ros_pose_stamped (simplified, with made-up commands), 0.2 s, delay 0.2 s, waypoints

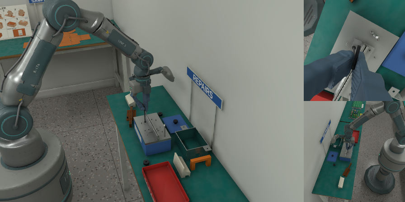R 521 217 161, -1 -1 -100, 94 35 -1, 3. Base. Camera 438 -901 898, 9 84 -53, 99 -13 -3
pose: {position: {x: 0.5215, y: 0.2171, z: 0.1607}, orientation: {x: -0.571, y: -0.821, z: 0.006, w: 0.002}}
gripper: {position: 0.0027}
base: {forward: 0.0000, left: 0.0000, turn_left: 0.000}

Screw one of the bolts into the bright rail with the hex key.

pose: {position: {x: 0.5233, y: 0.2158, z: 0.1602}, orientation: {x: -0.883, y: -0.469, z: 0.009, w: 0.002}}
gripper: {position: 0.0002}
base: {forward: 0.0004, left: 0.0001, turn_left: 0.000}
